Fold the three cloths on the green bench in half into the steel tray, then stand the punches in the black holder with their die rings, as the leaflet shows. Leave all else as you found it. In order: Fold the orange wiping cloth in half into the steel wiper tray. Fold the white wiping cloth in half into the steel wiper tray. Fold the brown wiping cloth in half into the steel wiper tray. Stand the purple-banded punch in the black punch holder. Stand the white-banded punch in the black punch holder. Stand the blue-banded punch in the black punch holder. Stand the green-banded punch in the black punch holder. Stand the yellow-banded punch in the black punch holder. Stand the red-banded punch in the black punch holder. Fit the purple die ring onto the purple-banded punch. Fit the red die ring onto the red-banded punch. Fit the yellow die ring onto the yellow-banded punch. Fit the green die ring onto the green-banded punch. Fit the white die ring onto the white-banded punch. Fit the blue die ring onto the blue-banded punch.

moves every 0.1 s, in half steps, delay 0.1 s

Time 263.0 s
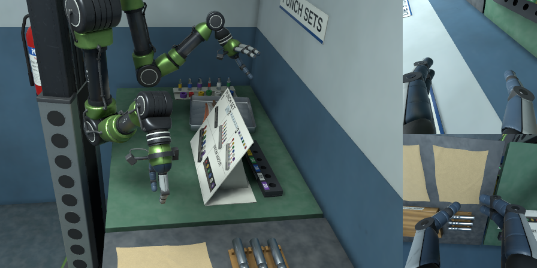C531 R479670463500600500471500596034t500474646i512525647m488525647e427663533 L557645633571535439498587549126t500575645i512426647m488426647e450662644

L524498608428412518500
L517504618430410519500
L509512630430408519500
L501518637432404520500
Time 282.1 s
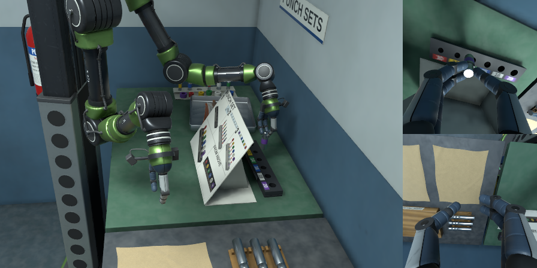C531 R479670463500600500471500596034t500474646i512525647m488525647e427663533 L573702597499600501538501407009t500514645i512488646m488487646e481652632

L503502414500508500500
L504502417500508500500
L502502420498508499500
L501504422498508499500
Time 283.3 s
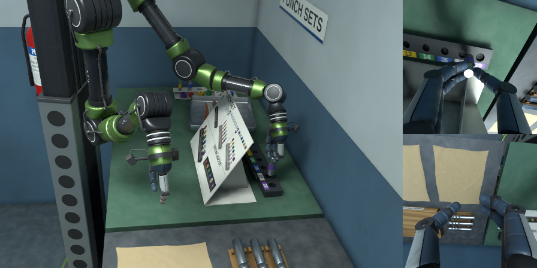C531 R479670462500600500471500596034t500474646i512525647m488525647e427663533 L575706559499600501525501403009t500514645i512488646m488487646e493640615

L498508454
L497504470500504500500
hold
hold
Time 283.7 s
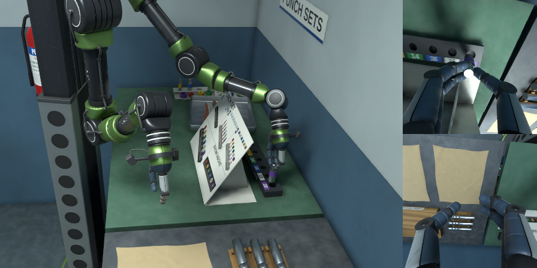C531 R479670462500600500471500596034t500474646i512525647m488525647e427663533 L575708552499600500522501402009t500514645i512488646m488487646e496636610

Lt500485494i500511495
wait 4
L500498504
hold
hold
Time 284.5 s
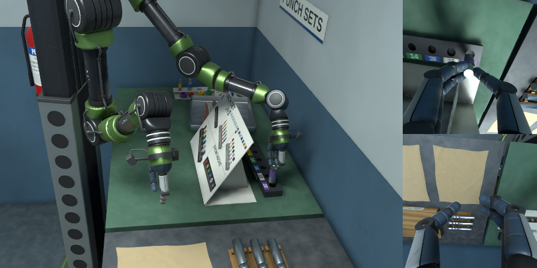C531 R479670462500600500471500596034t500474646i512525647m488525647e427663533 L575708552499600500522501402009t500514645i512488646m488487646e497635609

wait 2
L496498503
L499500502499500497500
L499504502
L499506502
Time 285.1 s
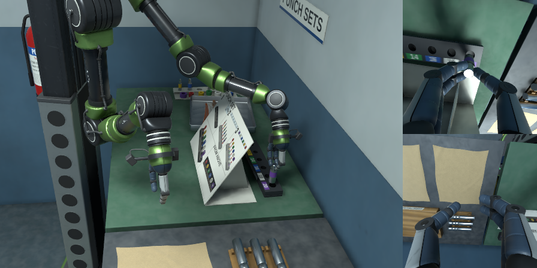C531 R479670462500600500471500596034t500474646i512525647m488525647e427663533 L575709552499600500522501402009t500514645i512488646m488487646e497635610

L499508502
L502508501498500499500
L502508501
L502506501
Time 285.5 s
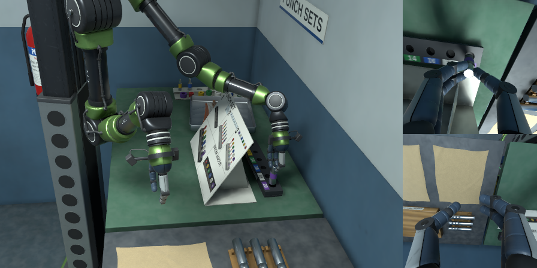C531 R479670462500600500471500596034t500474646i512525647m488525647e427663533 L575710552500600500522500402009t500514645i512488646m488487646e497634609

hold
hold
hold
hold
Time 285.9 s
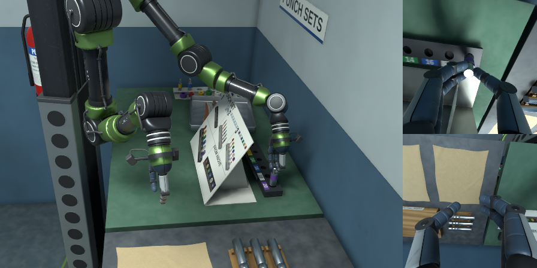C531 R479670462500600500471500596034t500474646i512525647m488525647e427663533 L576712552500600500522499402009t500514645i512488646m488487646e498633609

L496498503
L496500503
L496504503
L496504503
L498504504
L496504503
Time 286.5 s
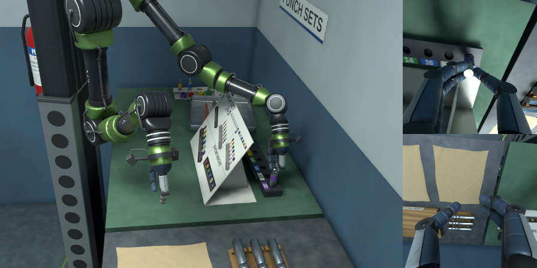C531 R479670462500600500471500596034t500474646i512525647m488525647e427663533 L576713552500600500522499402009t500514645i512488646m488487646e498633609

L499504502
L497504501
L497504501
L497504501
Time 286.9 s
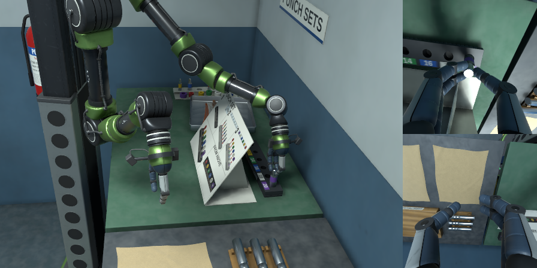C531 R479670462500600500471500596034t500474646i512525647m488525647e427663533 L576714552500600500522500402009t500514645i512488646m488487646e499632609

L498504504
L498504504
L498504504
L496504503
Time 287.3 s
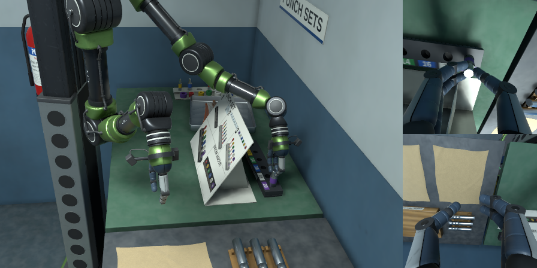C531 R479670462500600500471500596034t500474646i512525647m488525647e427663533 L576715552500600500522500402009t500514645i512488646m488487646e500631608

L496504503
L496504503
L497504501
L496506503
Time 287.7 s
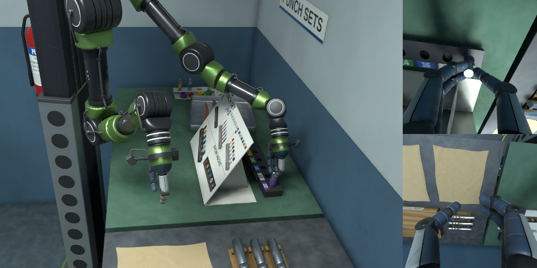C531 R479670462500600500471500596034t500474646i512525647m488525647e427663533 L576717552500600500522499402009t500514645i512488646m488487646e500630608

L496504503
L496506503
L496496503
hold
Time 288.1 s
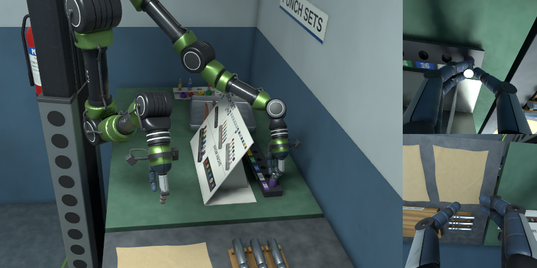C531 R479670462500600500471500596034t500474646i512525647m488525647e427663533 L576718552500600499522499402009t500514645i512488646m488487646e501629607

hold
hold
hold
hold
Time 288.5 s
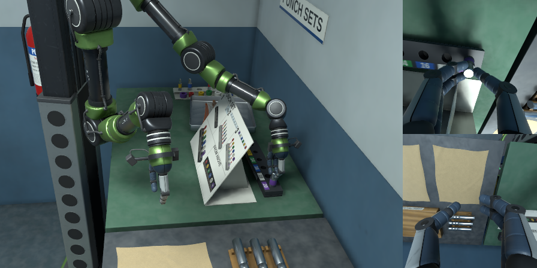C531 R479670462500600500471500596034t500474646i512525647m488525647e427663533 L576717552500600500522500402009t500514645i512488646m488487646e501630608

L496498503t500486494i500509496m500512495
Lt500494498i500504499m500506498
Lt500501500i500499500m500499500
Lt500502500i500499500m500499500
Lt500503500i500498500m500498500
Lt500504500i500497500m500497500
Lt500510500i500490500m500490500
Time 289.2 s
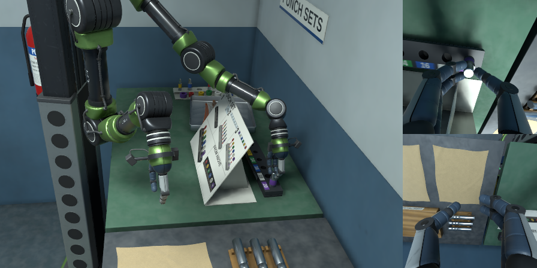C531 R479670462500600500471500596034t500474646i512525647m488525647e427663533 L576717552500600500522500402015t500517645i512486646m488484646e501630608

Lt500510500i500487500m500489500
Li500491500m500492500
hold
hold
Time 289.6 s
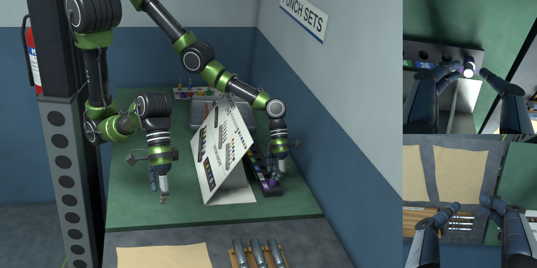C531 R479670462500600500471500596034t500474646i512525647m488525647e427663533 L576718552500600500522500402036t500527645i512474646m488474647e501630608

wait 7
L498490504
L498484504
L496476503
L496472503
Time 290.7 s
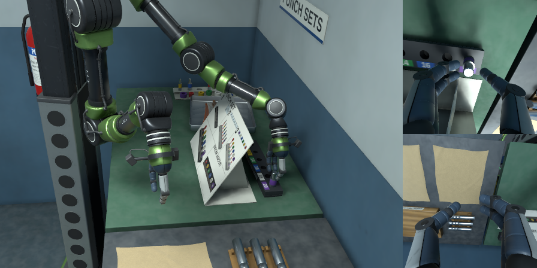C531 R479670462500600500471500596034t500474646i512525647m488525647e427663533 L576716552500600499522499402036t500527645i512474646m488474647e500630608

L496470503
L496470503
L497472501
L496476503
